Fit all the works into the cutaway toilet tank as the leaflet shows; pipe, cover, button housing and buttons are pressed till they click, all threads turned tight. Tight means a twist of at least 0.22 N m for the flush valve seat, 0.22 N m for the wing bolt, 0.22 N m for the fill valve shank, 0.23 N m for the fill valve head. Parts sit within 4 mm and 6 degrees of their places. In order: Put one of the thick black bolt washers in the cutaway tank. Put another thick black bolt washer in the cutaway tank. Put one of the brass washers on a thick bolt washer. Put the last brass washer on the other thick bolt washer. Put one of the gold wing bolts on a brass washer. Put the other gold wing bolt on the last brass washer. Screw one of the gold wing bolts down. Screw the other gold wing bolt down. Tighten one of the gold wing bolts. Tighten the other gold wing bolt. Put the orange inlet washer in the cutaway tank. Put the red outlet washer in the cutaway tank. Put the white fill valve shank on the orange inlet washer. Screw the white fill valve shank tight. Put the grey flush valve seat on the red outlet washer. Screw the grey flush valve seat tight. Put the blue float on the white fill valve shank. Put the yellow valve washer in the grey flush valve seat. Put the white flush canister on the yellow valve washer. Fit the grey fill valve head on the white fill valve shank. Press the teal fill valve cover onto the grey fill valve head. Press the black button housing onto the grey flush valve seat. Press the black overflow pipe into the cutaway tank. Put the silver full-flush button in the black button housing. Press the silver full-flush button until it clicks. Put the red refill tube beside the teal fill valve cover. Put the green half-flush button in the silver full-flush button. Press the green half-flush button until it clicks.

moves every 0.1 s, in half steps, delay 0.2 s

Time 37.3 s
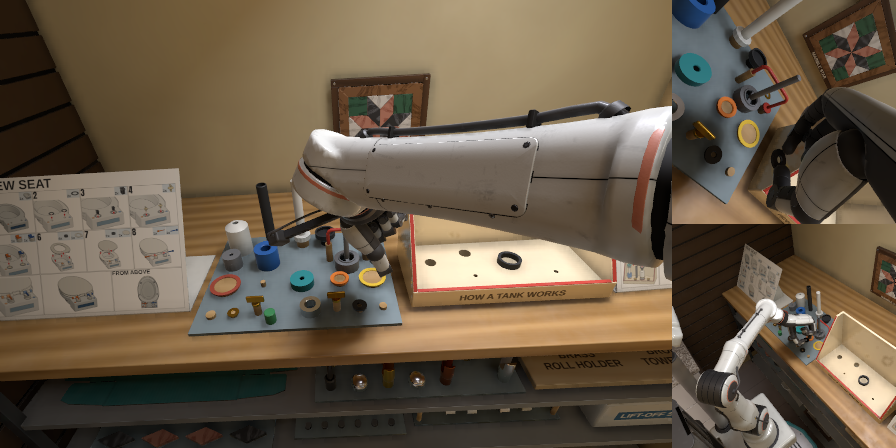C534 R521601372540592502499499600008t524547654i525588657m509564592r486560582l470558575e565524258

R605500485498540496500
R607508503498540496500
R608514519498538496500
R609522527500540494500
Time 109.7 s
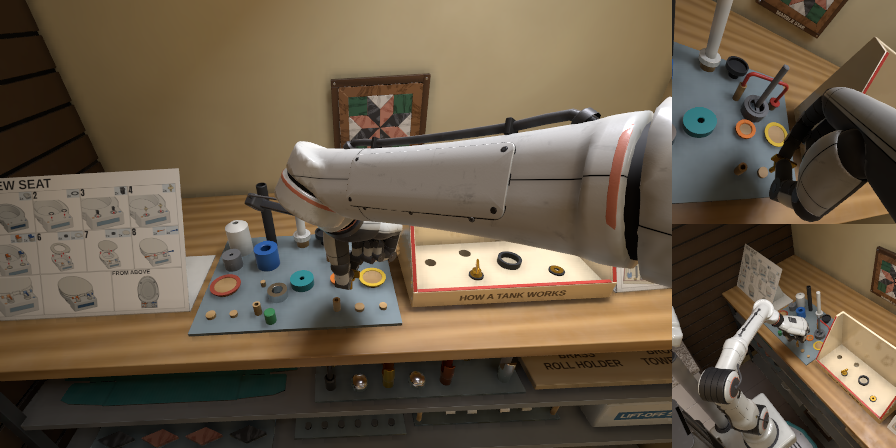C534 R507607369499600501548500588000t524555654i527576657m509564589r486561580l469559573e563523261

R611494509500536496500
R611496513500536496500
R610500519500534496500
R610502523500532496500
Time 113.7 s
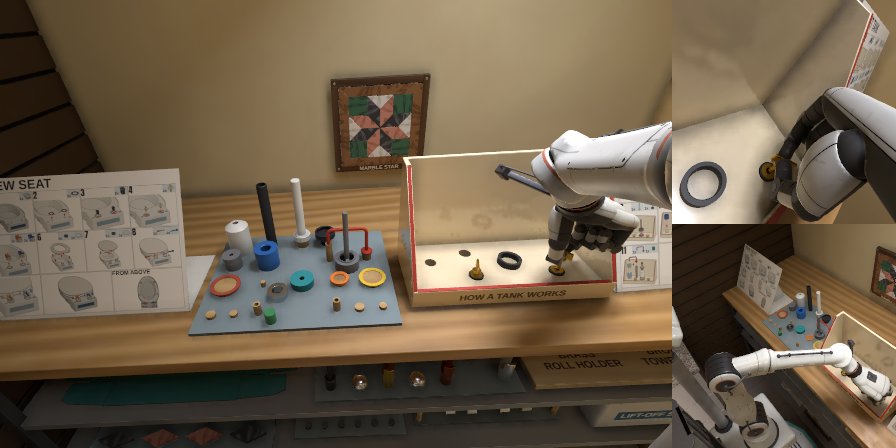C534 R610616388506600504585493553000t524555654i527576657m509564589r486561580l469559573e554522269

R500510500
R500510500
R500510500
R500510500
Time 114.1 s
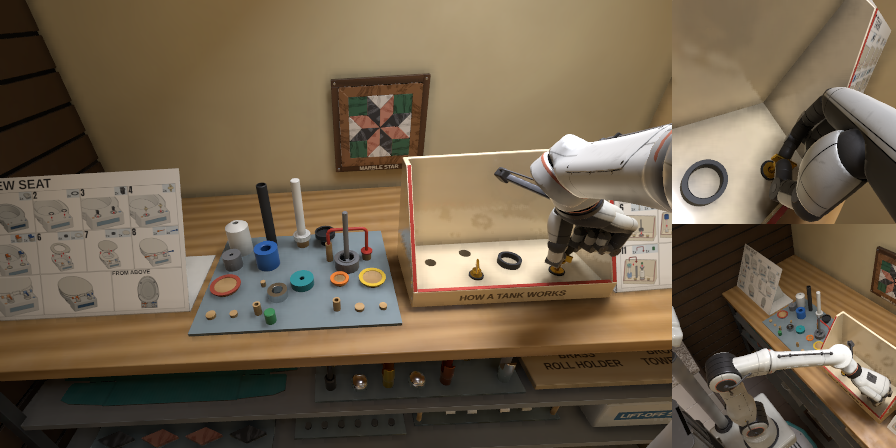C534 R610617388506600504585493553000t524555654i527576657m509564589r486561580l469559573e554522270

R500510500
R500510500
R500512498
R500512498
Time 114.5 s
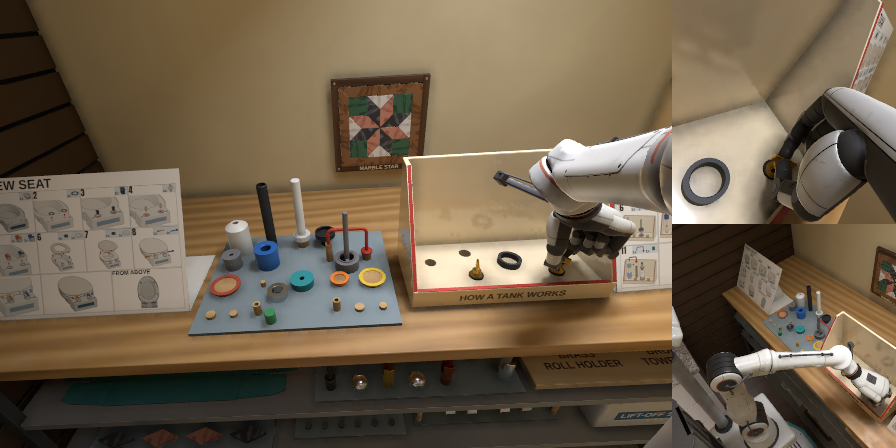C534 R610619388506600504585493553000t524555654i527576657m509564589r486561580l469559573e554522271

R500510500
R500510500
R500510500
R500508500
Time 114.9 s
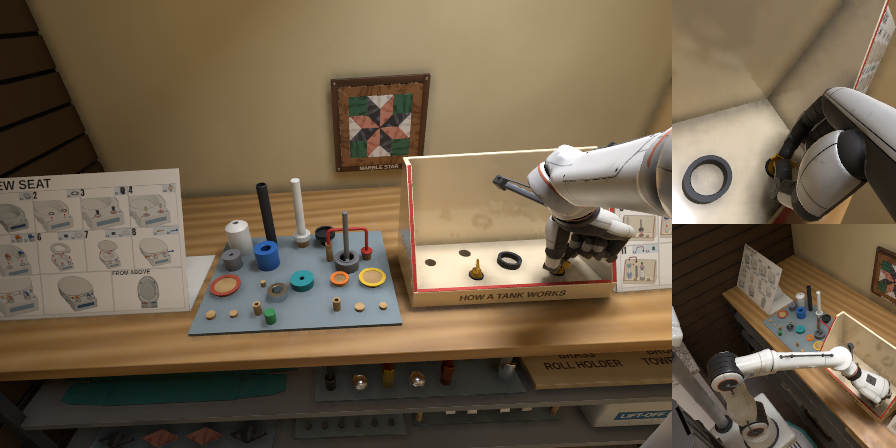C534 R610621388506600504585493553000t525555654i527576657m509564589r486561580l469559573e555522271

R500502500
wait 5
Rt502506498i501495497
Rt500502499i500498499
Rt500499500i500501500
Rt500498500i500501500
Rt500498500i500502500
Rt500498500i500502500
R500502498t500495500i499507500m500499503r500499502l500499502
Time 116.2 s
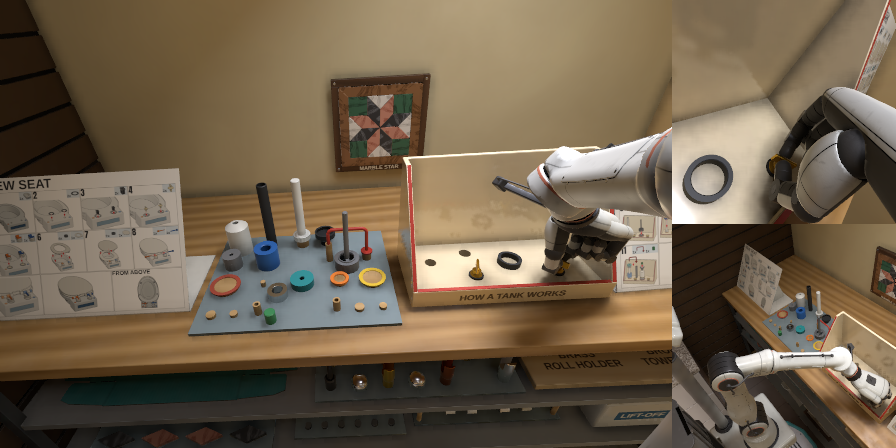C534 R610621388506600504585493553000t524552654i527578657m509564589r486561580l469559573e555522272

Rt500496500i499506500m500498509l501497504
Rt500499501i499504500m500498512r500497508l501496505
Rm500499510r500498505l501498507
R500498500m499500507
R498480500r500500503l501500505
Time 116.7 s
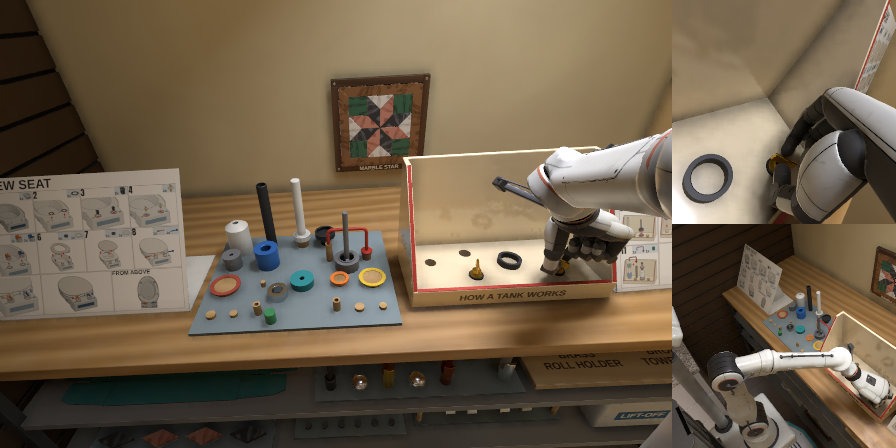C534 R610621388506600504585493553002t524549654i525584657m509561599r486558585l469556577e555522271

R492462499500504500500m500501503
R470450496500514502500r500500503l501500503
R447450492498524504500r500500503
R431464488496530504500r500500503
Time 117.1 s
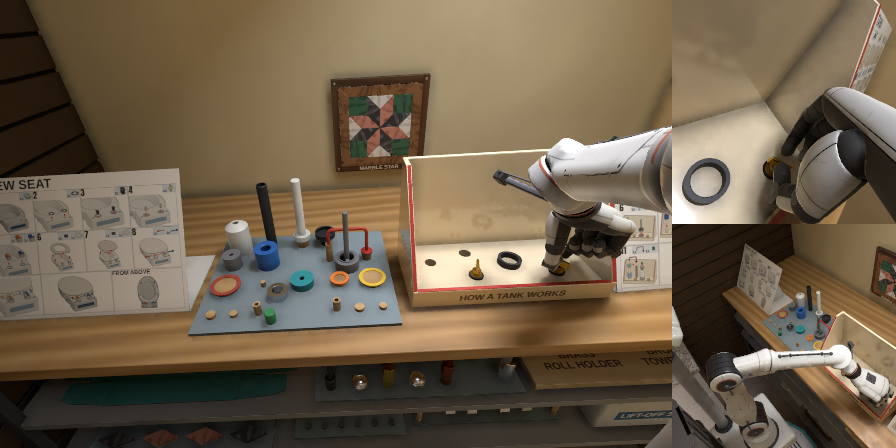C534 R609616388506600504586493551002t524550655i525585657m509562604r486558589l470555583e554522269

R422482484496532504500r500500503
R416492483497532506500r500499502
R418492483497530506500
R433492486494524504500
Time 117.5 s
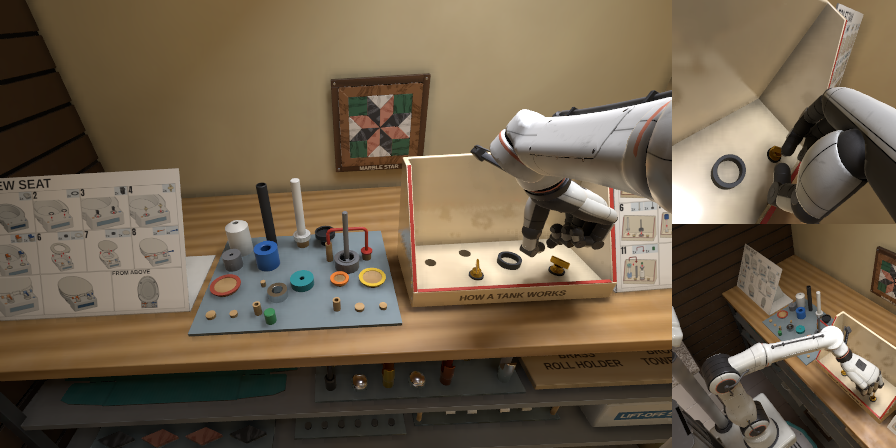C534 R593608385504600503595495530002t524550655i525585657m509562605r486558593l470555585e554522268

R451490490496514504500
R473496494496506504500
hold
R500504500498500502500
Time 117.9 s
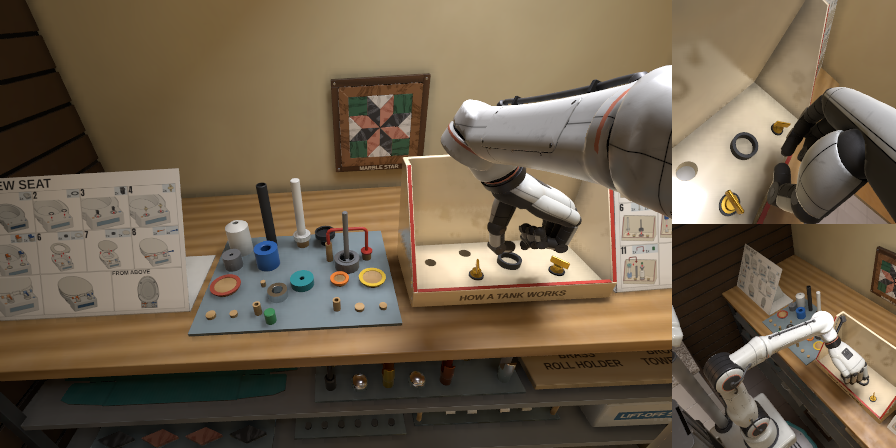C534 R580606382502600502599498515002t524550655i525585657m509562605r486557594l470555585e555522270

hold
Rt501500500i500501501
Rt521509502i498515507m499500511r500500503
Rt551531496i495558512m497517548r499502529l500499510
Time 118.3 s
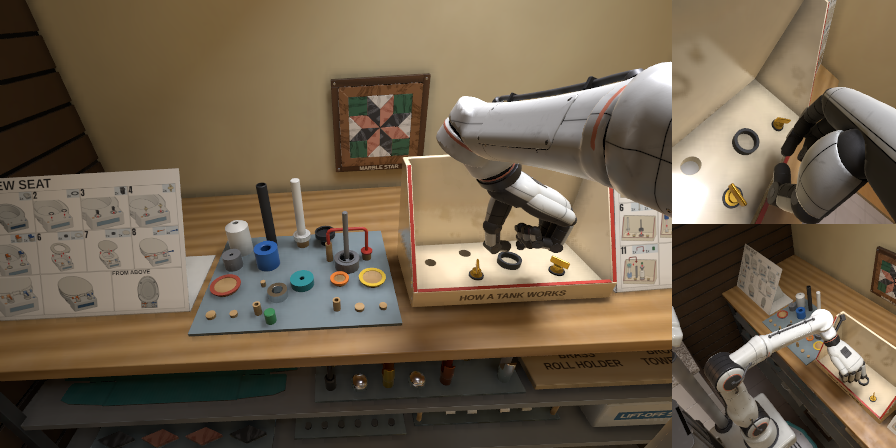C534 R580606382501600501599499515002t524550655i525585657m509562605r486557594l470555585e554522271

Rt562554480i507597494m494580571r493545571l494513544
Rt543568461i512592475m494641533r489619559l480565561
Rt503569453i512555470m500632485r491641508l472607530
Rt491544466i508520483r497590478l478594494
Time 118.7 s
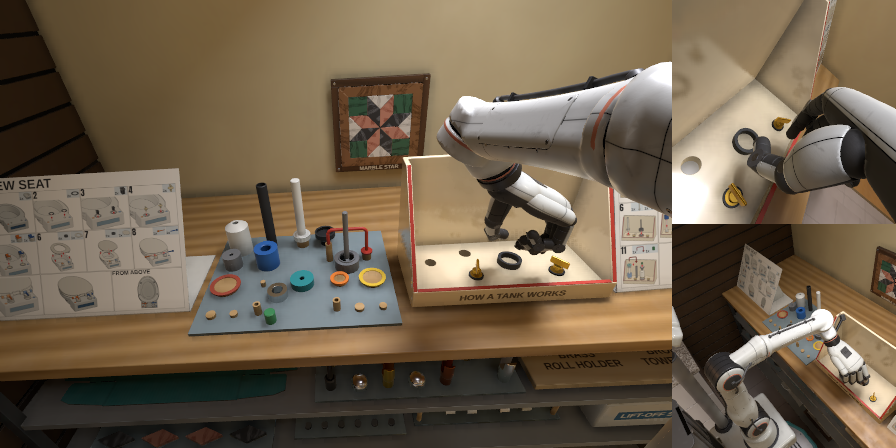C534 R580606382501600501599499515028t586590646i526667664m504612676r482579654l470561618e554522271

Rt492519482i504505495m503518485r501523487l489549477
R500502500t495499502i497483516m501490509r500499501l498515488
Rt495478515i487441539m499434532r501466518l502491506
Rt483457521i488396538m500371506r506396509l513437521
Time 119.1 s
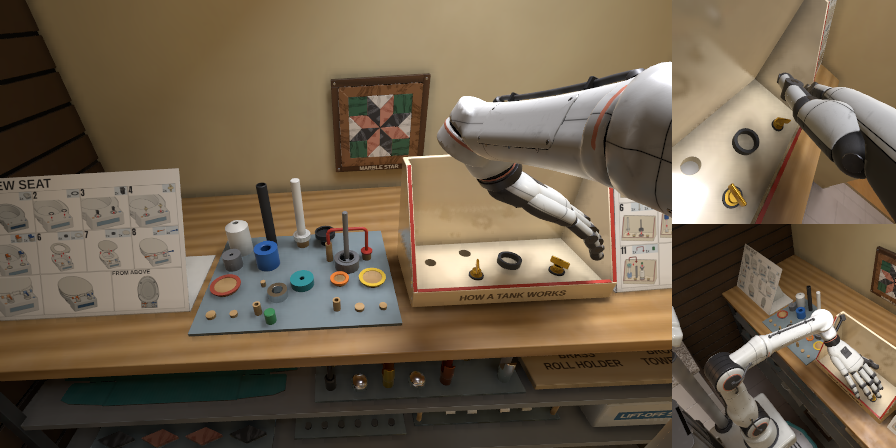C534 R580606382501600501599499515041t585646603i537701640m506715648r476694650l440667628e554522271

Rt468442511i494393518m503371450r509371458l524394489
Rt456443496i499435500m504424428r507412430l522410452
Rt466460490i500479496r504470445l524460445
Rt482479492i500494498l507494468
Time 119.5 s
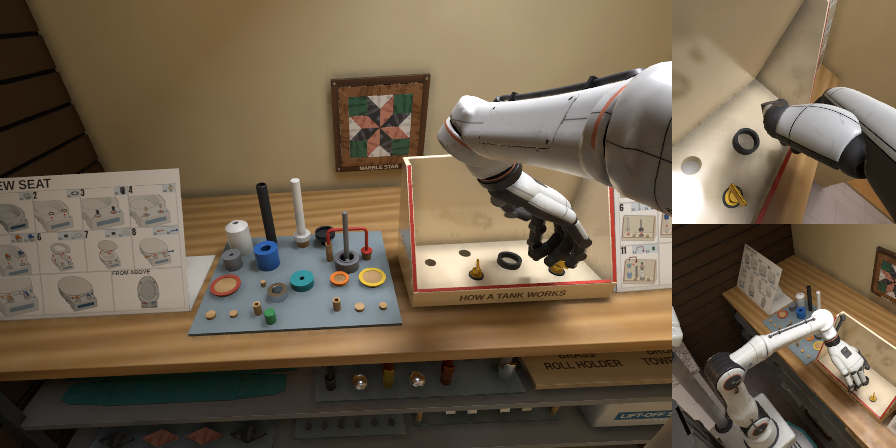C534 R580606382501600501599499515000t557594624i524583681m507569634r484567635l451571633e554522271

Rt491496494i501496499m500499497r501499491
R504500500t498499497l501500494
R520494504502500496500t498499498l500500498
R539488509501498492500
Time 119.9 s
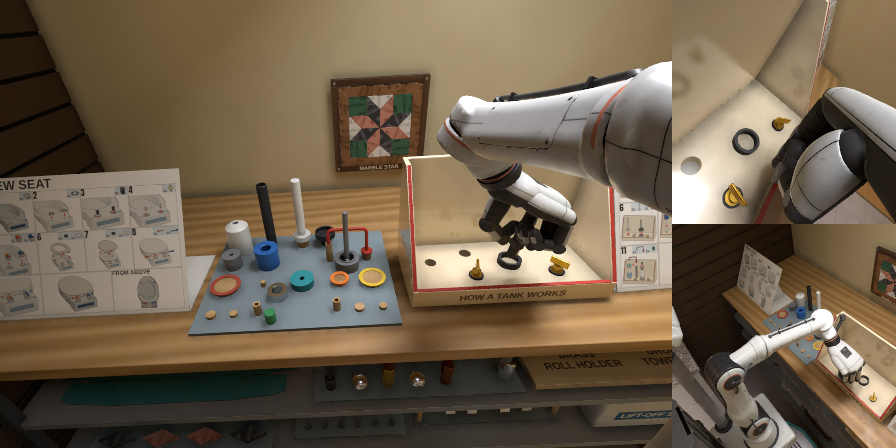C534 R580606382501600501599499515000t532563616i525568677m508562606r486556596l469555586e554522271

R559488513503496486500
R574488518504496480500
R582496517504496478500
R582506515506496475500
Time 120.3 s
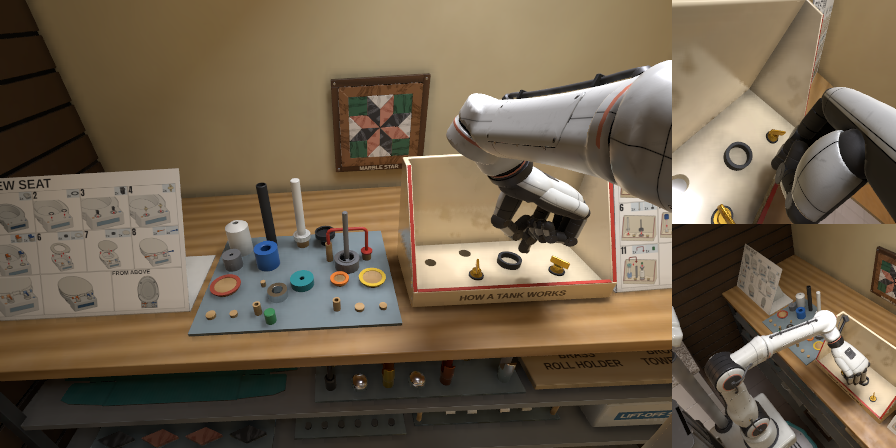C534 R590603385509600502598491517000t530562614i525569677m508562606r486557594l468555585e554522272

R579522514506496475500
R567534512506496479500
R547542508505498486500
R526536504503498492500
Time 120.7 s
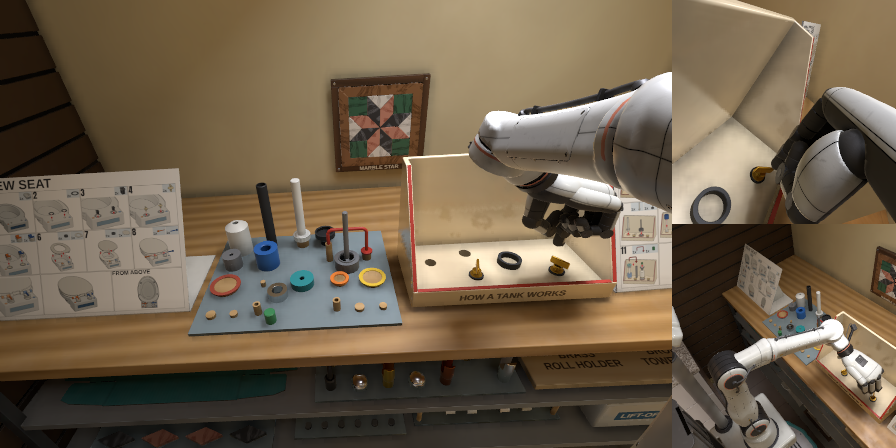C534 R608605388524597505595475520000t530562614i525569677m508562606r486557594l468555585e555522275

R510524501
hold
hold
hold
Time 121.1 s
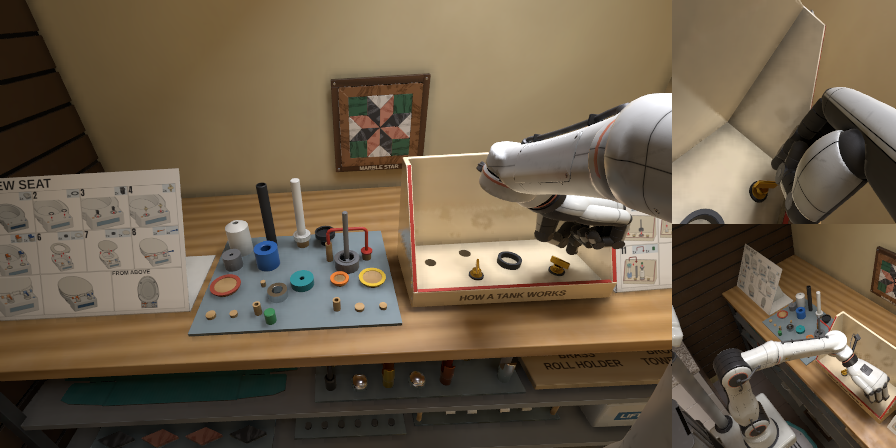C534 R613611389529596507593471521000t530562614i525568677m508562606r486557594l468555585e555522277

R500508500
R500516500
R500520500
R500520500
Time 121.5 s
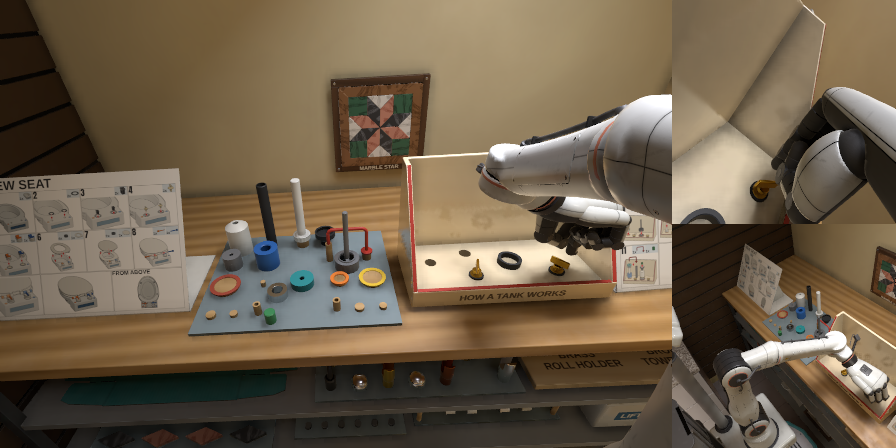C534 R613612389529595508593470520000t530562614i525568677m508562606r486557594l468555585e555523278

R500520500
R500516498
R503510492
R504506482
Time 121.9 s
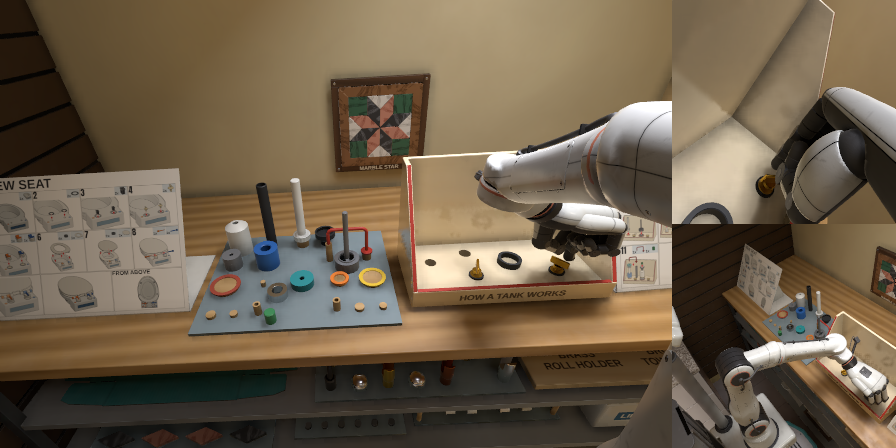C534 R613616390529595508593470520000t530562614i525568677m508562606r486557594l468555585e555523279

R496502470
R483500467
R470502474
R461504485i500498499
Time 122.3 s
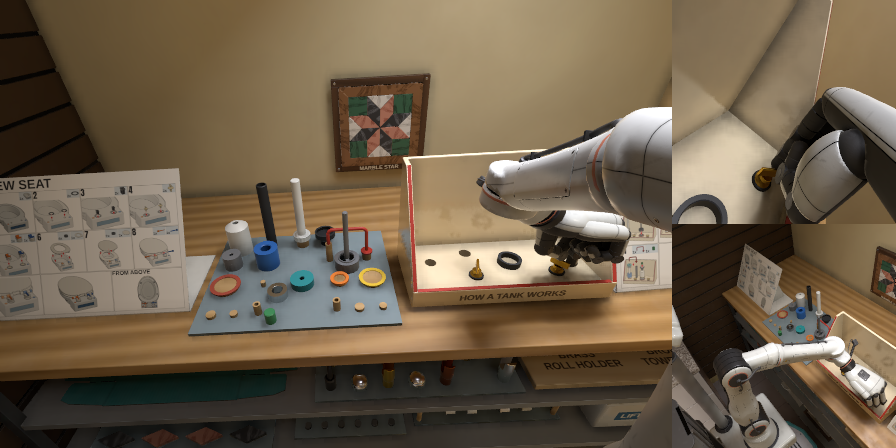C534 R613616385529595508593470520000t530562614i525569677m508562606r486557594l468555585e555522274

R460502505i500497499
R466502523498500500500i500496499
R479502536
R494502543i501495498
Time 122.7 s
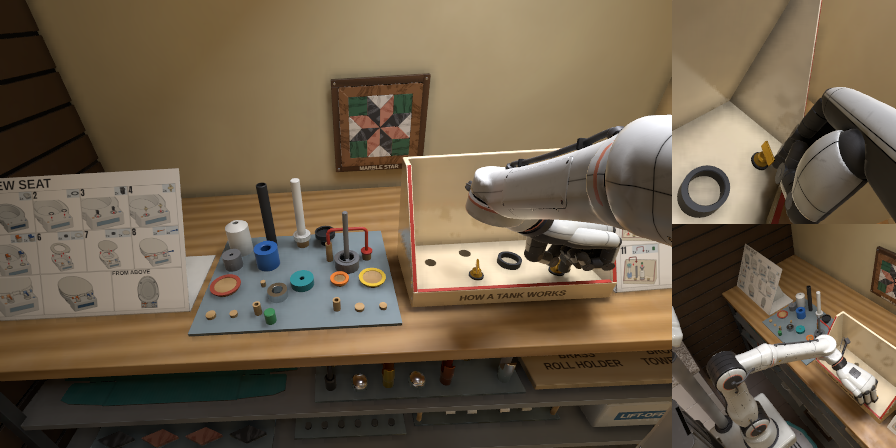C534 R605617384529595508593470520000t530562614i524572678m508562606r486557594l468555585e554522275

R511502541i500498499
R527502532
R537502515i500501501
R542502499
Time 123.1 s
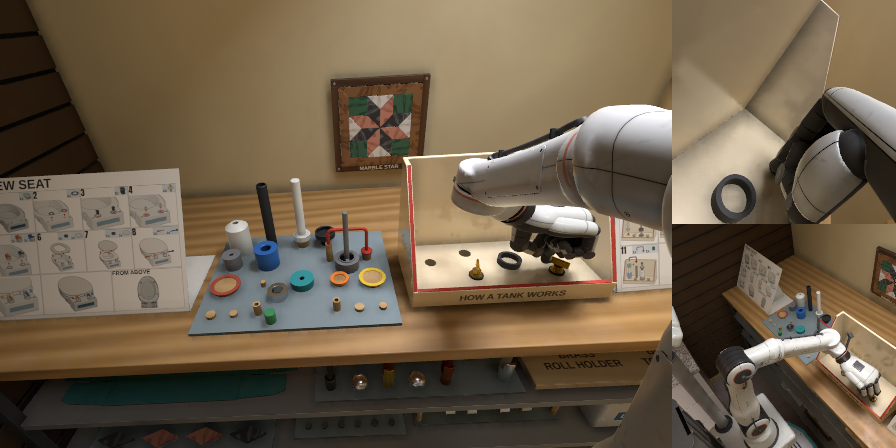C534 R605617392529595507593470520000t530561614i525563675m508562606r486557594l468555585e555523283

R539502481i499504501
R527502468t500501500i499505502
R511504459i499505502
R494504456i499504502
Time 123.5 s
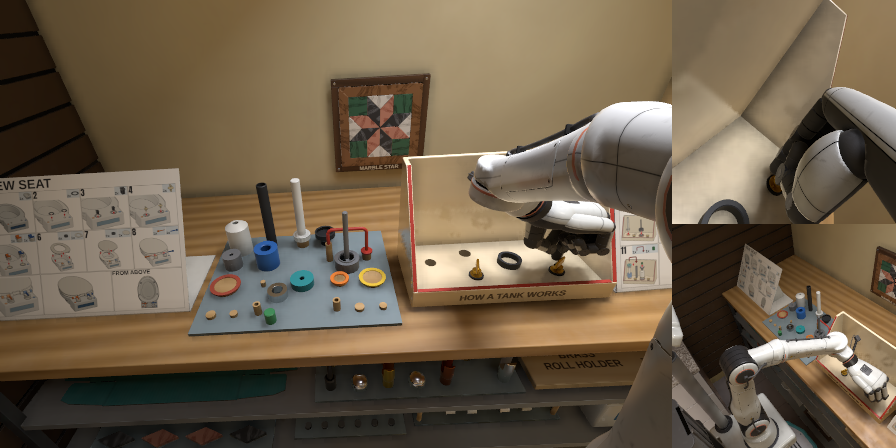C534 R613617391529596507593470521000t530562614i526562674m508562606r486557594l468555585e555523280

R477504464i499503501
R464502475
R459502495i500501500
R461502511i499500500
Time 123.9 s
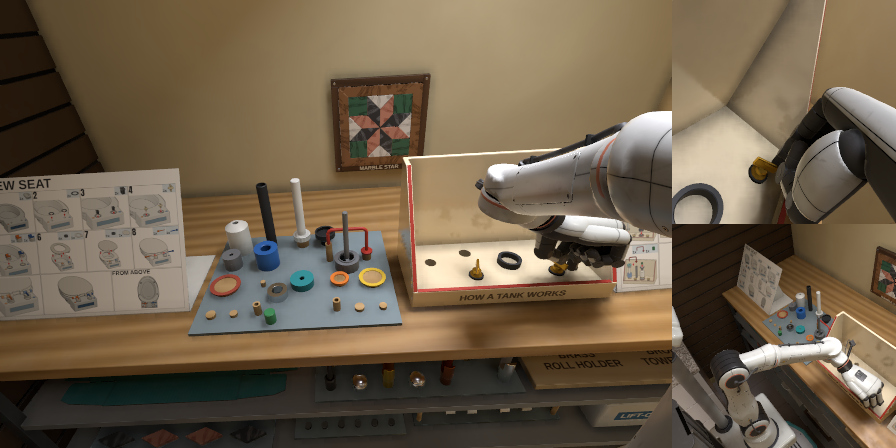C534 R611617383529595508593470520000t530563614i524570678m508562606r486557594l468555585e555522273

R470502529i501496499
R483502540i501493498
R502502544i500496499
R517502541i500499499
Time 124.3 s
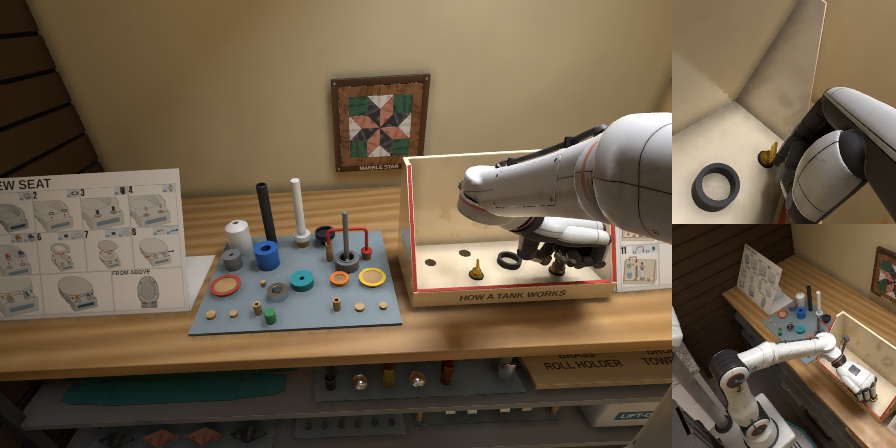C534 R604617386530595507593470520000t530563614i524572678m508562606r486557594l468555585e554523278

R532502525
R541502509
R541502491502500500500i499503501
R536502475
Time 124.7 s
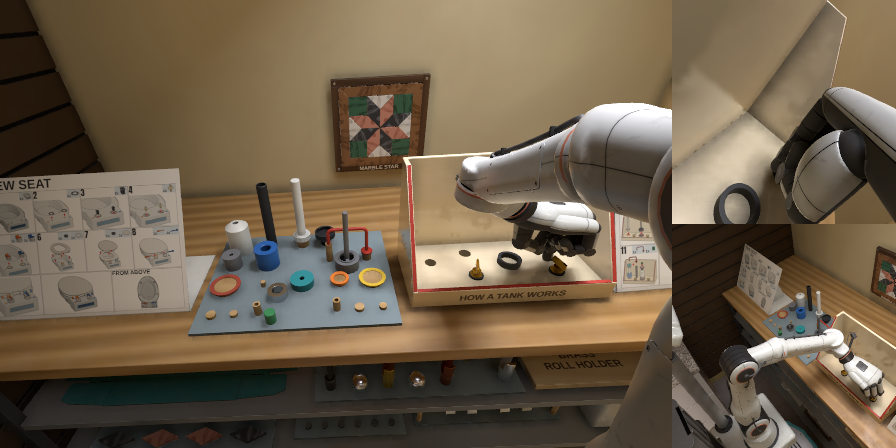C534 R608617393529595507593470520000t530562614i525564675m508562606r486557594l468555585e555523283

R519502462
R505502457i499505502
R487502459i499505502
R471504466i499504501
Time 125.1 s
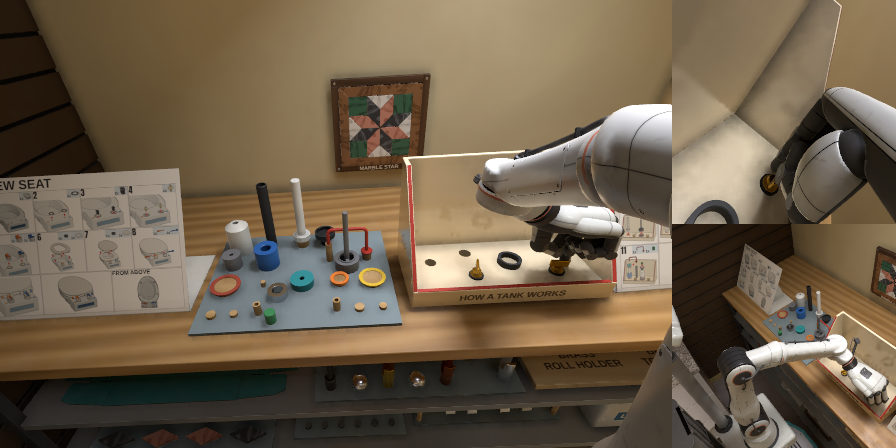C534 R613617388529595508593470520000t530562614i525566676m508562606r486557594l468555585e555522277

R461504485
R458502503i500499500
R466502521
R475502532
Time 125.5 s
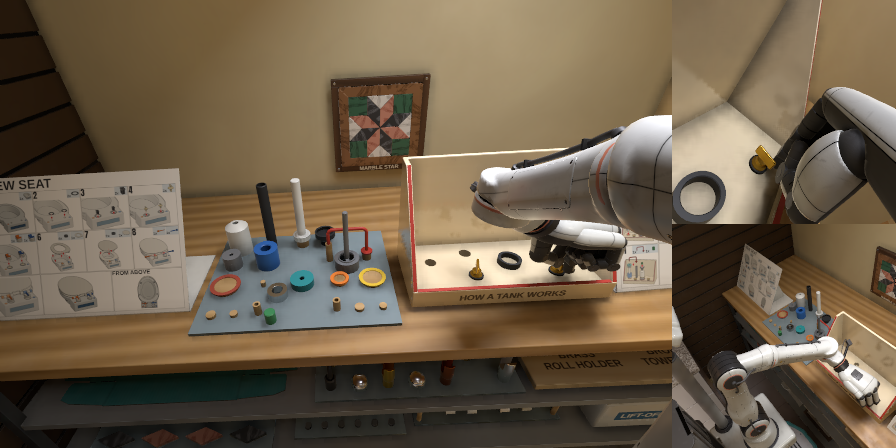C534 R607617383529595508593470520000t530563614i524570677m508562606r486557594l468555585e555522273

R491502541
R509502541i500498499
R527502534i500498499
R538502521
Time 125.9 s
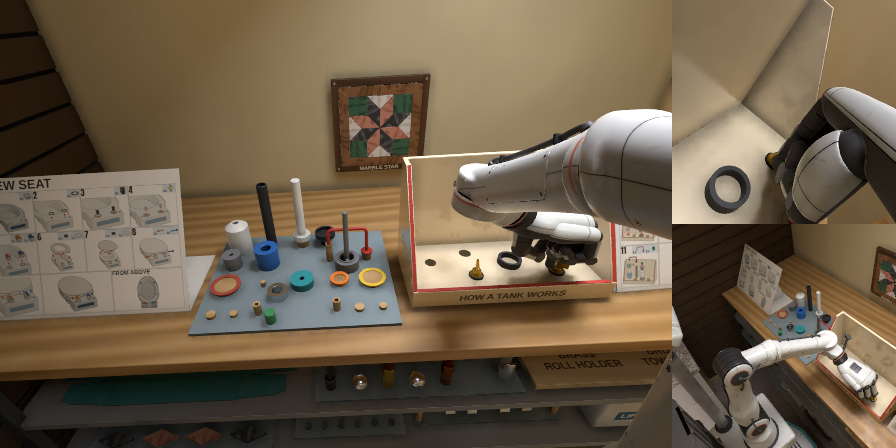C534 R603617389529595507593470520000t530563614i524568677m508562606r486557594l468555585e555523281

R542502503i499503501
R539502485i499504502
R527502468i499504502
R514502457
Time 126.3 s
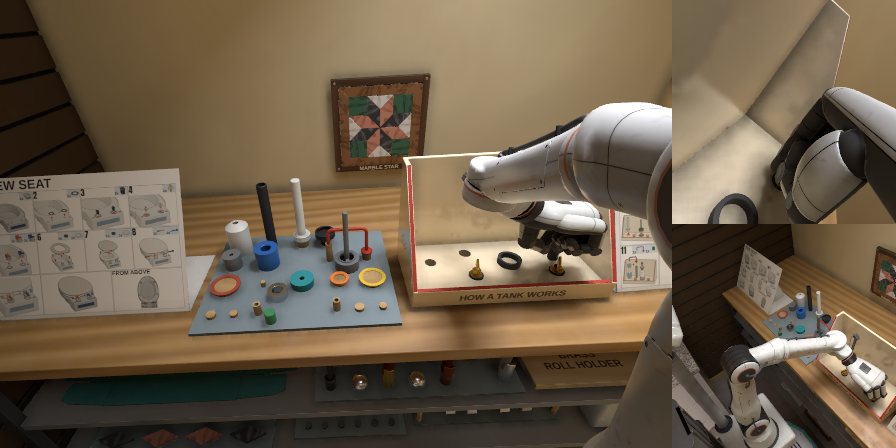C534 R611618393529596507593470520000t530563614i525565675m508562606r486557594l468555585e555523283

R496502456
R481502461
R466502477
R457502493
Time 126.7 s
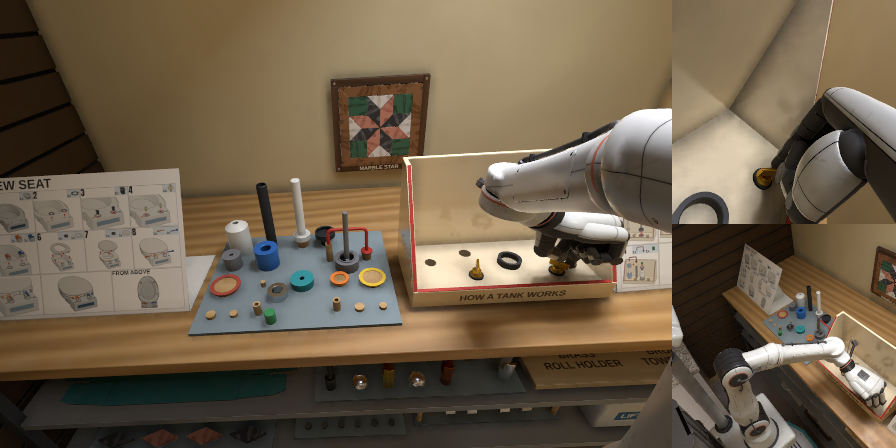C534 R613618385529595508593470520000t530563614i524568677m508562606r486557594l468555585e555522274

R461504511
R468504527i500498499
R481504538
R497502542
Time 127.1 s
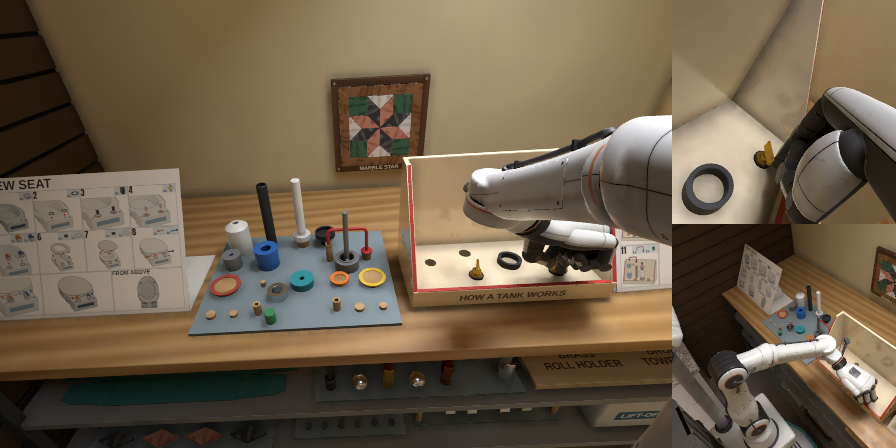C534 R605618384530595508593469520000t530563614i524569677m508562606r486557594l468555585e554522276

R517502539
R532502527
R541502511i499503501
R542502495
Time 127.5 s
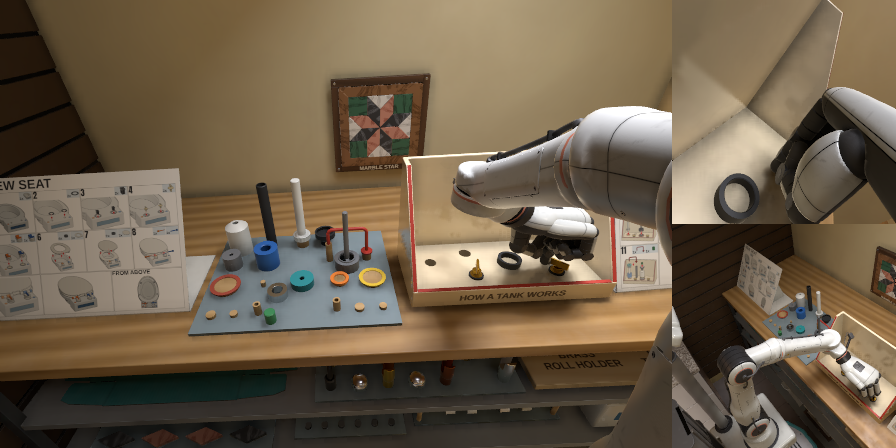C534 R605618392529595507593470520000t530562614i525564675m508562606r486557594l468555585e555523283

R534502477
R521502464i499505502
R505502463
R495502468i499506502
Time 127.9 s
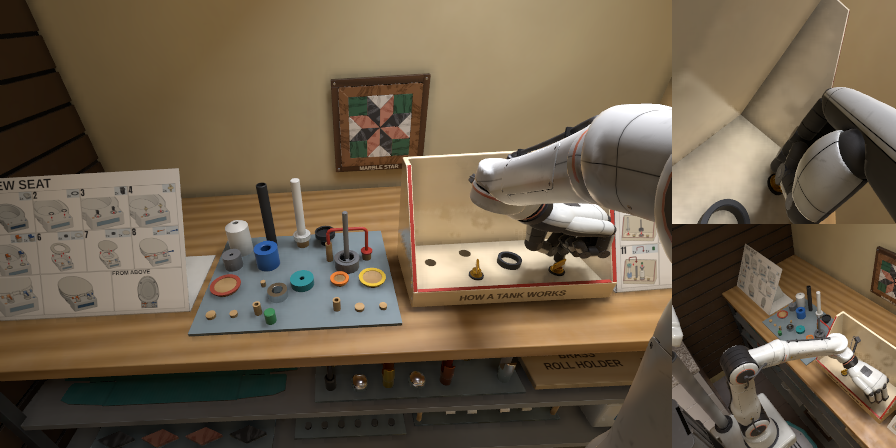C534 R613618390529596507593470520000t530562614i525564676m508562606r486557594l468555585e555523280

R490502477
R489502485
R491504493i500498499
R496502496i500497499
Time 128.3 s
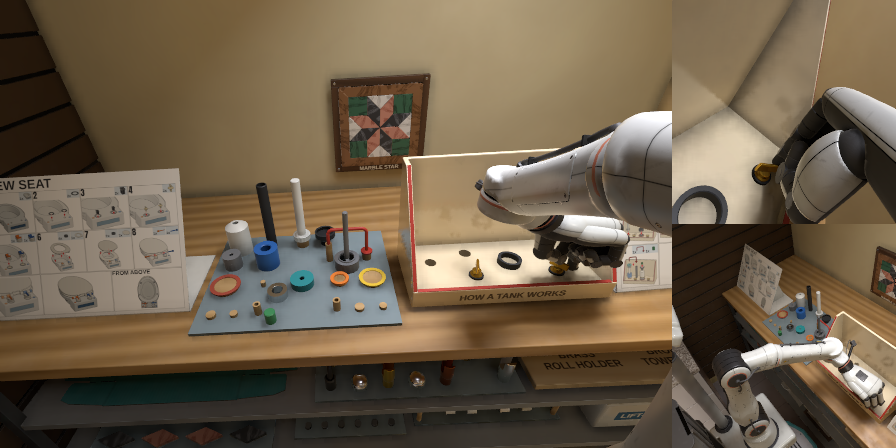C534 R612618385529595508593470520000t530563614i524573679m508562606r486557594l468555585e555522275

Ri500498499
Ri501493498
Ri501492498
R494500499i501491497
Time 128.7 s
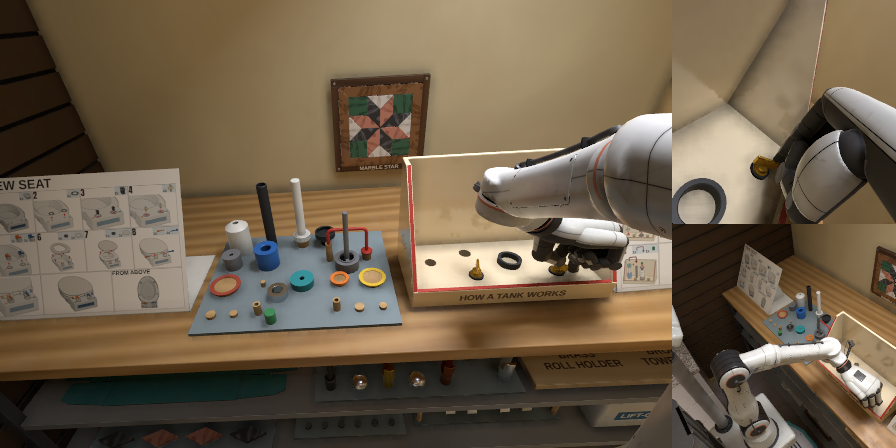C534 R612618384529595507593470520000t530563614i523575679m508562606r486557594l468555585e555522275

R490502495i501493498
R488502495i501493498
R488502497i501494498
R486502497i501491497
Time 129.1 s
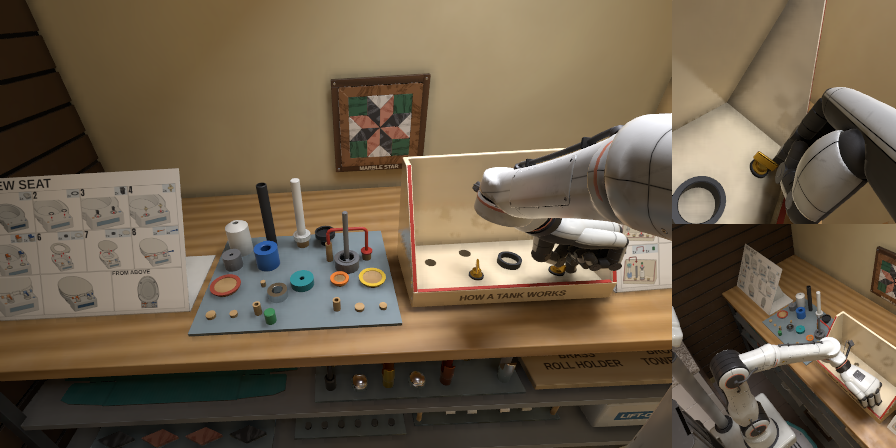C534 R611618383529595507593470520000t530563614i524571678m508562606r486557594l468555585e555522274

R484502499
R484502499i502489496
R500502500500500500500i502487496
R502502498i502487496
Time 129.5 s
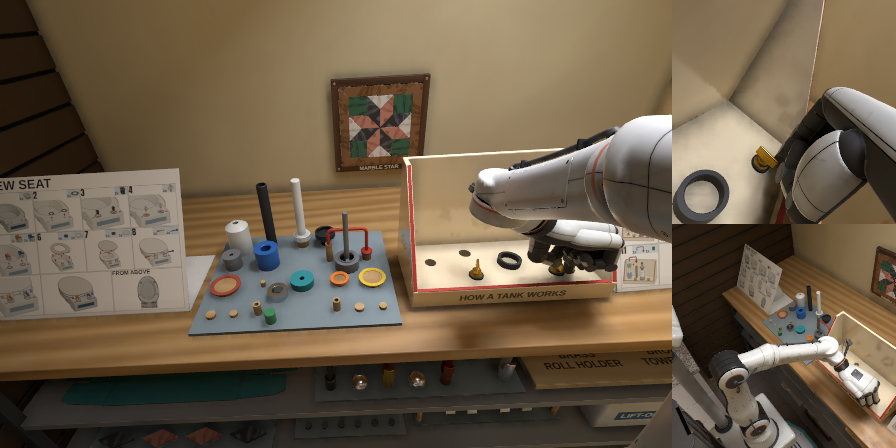C534 R609618383529595507593470520000t530563614i523574679m508562606r486557594l468555585e555522274

hold
Ri502486495
Ri503485494
Ri503484494
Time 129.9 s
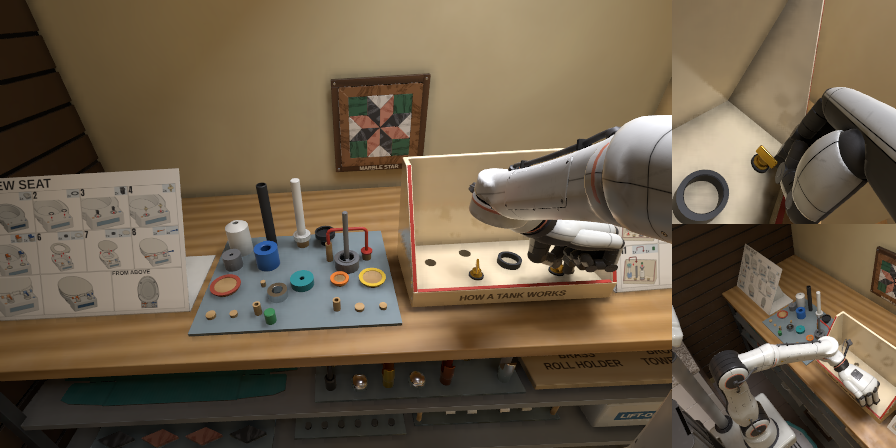C534 R609618383529595507593470519000t530563614i524572678m508562606r486557594l468555585e555522274

Ri503484494
R496500496i502487495
R498498496i502485494
R500498498i502484494
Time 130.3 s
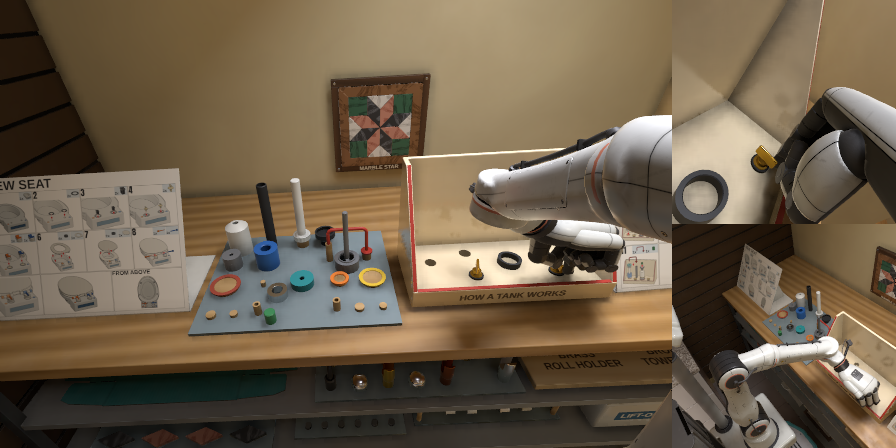C534 R609618383530595507593470519000t530563614i524571678m508562606r486557594l468555585e555522274

R500496500
R498484500500498500500i503485494
R496468502
R482452503500496500500i502489495
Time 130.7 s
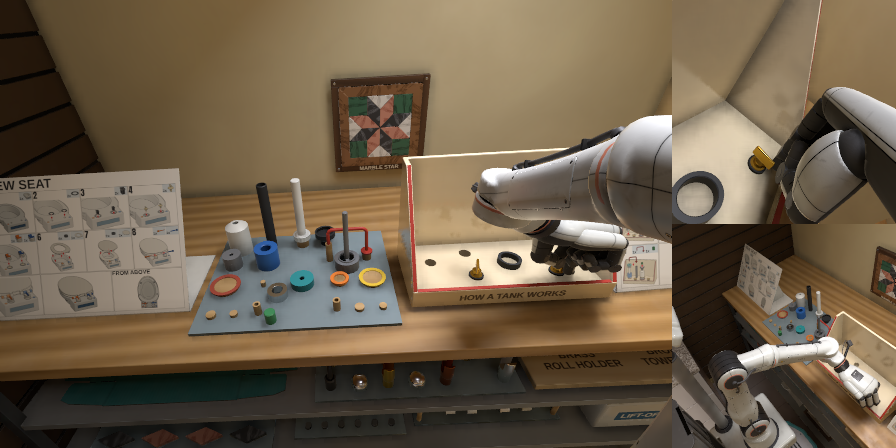C534 R610617382529595507593470520000t530563614i525566676m508562606r486557594l468555585e555522273

R462444505500494500500
R440450501500492500500i499502501
R420458499500490500500i499508504
R406472500500488502500i499507503
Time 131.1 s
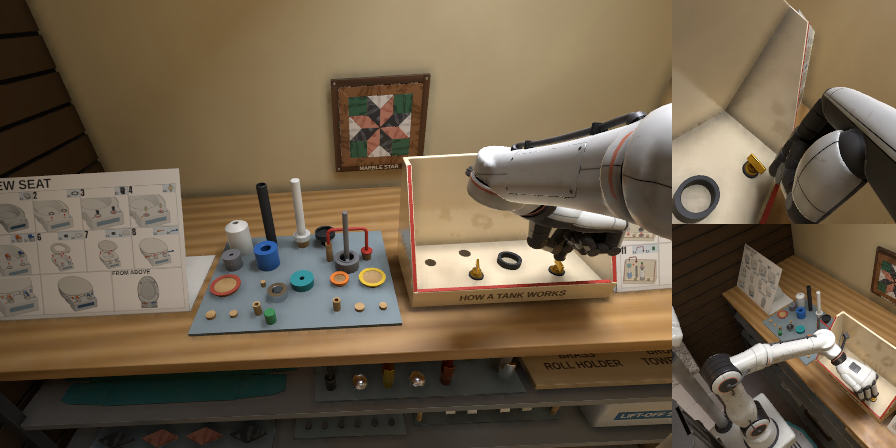C534 R603606382529595508592469523000t530562614i526557673m508562606r486557594l468555585e554522267

R402492500500486502500i499505502
R400512500498486502500
R404528500498488502500i499503501
R424540500498492502500
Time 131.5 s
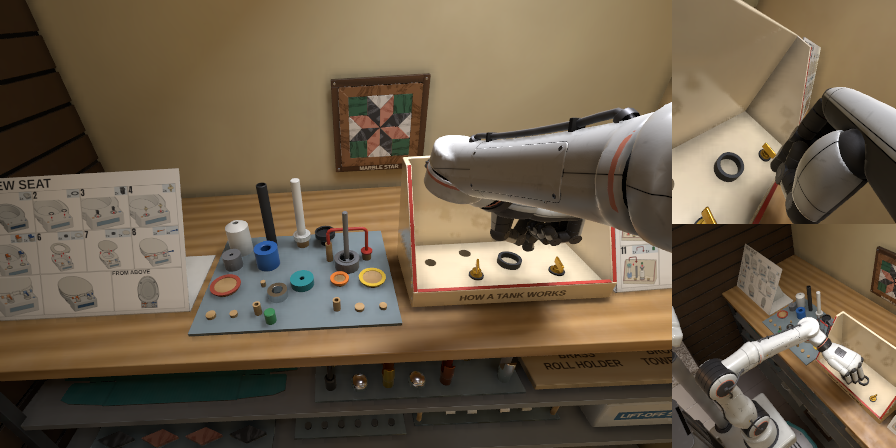C534 R582603382529595511590469532000t530562614i525566676m508562606r486557594l468555585e556523263

R452546500
R476536500500498502500
R490518501i500501500
hold
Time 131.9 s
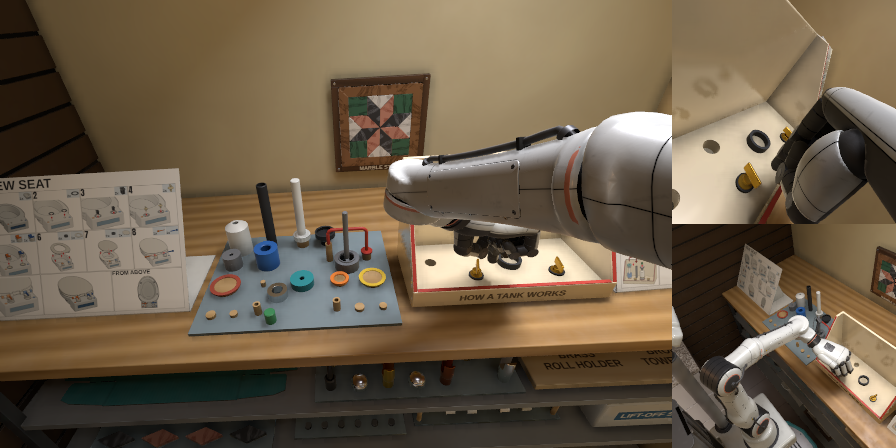C534 R570611383529595512588469535000t530563614i525567677m508562606r486557594l468555585e556522268

hold
R502504500
R502510502
R504516504
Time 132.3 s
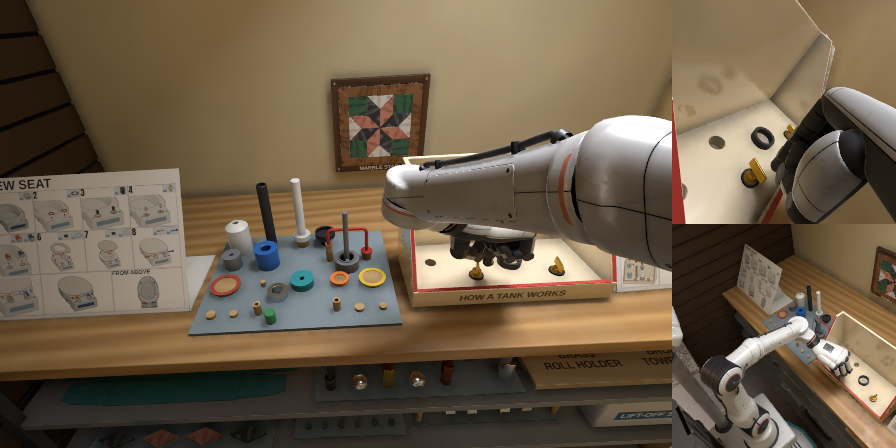C534 R570611383528595513588469535000t530562614i525565676m508562606r486557594l468555585e556522268

R504520502
R502520500
R500518500
R498516498
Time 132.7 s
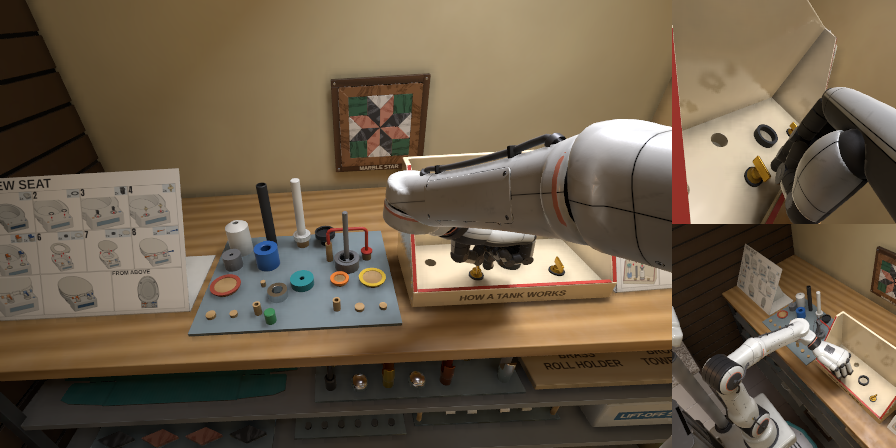C534 R570615383528595512588469535000t530562614i525565676m508562606r486557594l468555585e555522270

R495510492
R489504487
R475502488
R463502495
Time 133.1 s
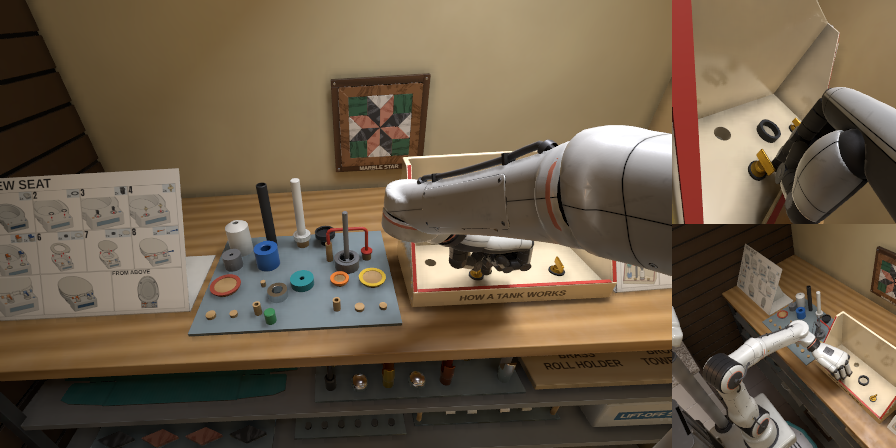C534 R569617382528595513588469535000t530562614i525565676m508562606r486557594l468555585e555522269

R463502509i499503501
R468502525
R481504538
R497504542
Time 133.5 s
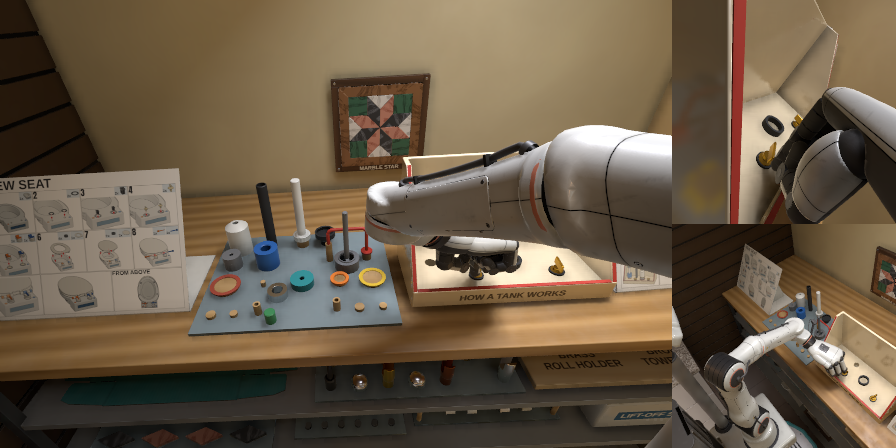C534 R562617383528595513588469535000t530563614i524568677m508562606r486557594l468555585e553522273

R517502539
R533502529
R541502511i499504501
R542502495
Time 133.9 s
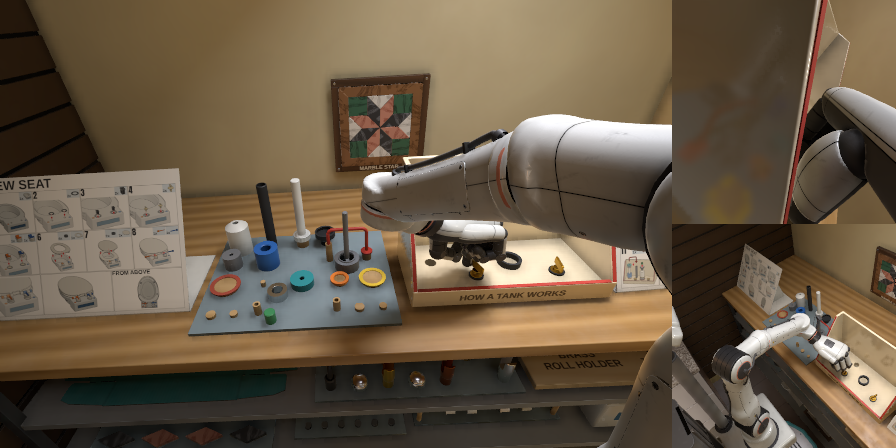C534 R564617391528595512588470535000t530563614i525566676m508562606r486557594l468555585e551523279

R536502475i499505502
R525502464
R507502459500500500500i499506502
R491502459i500502501
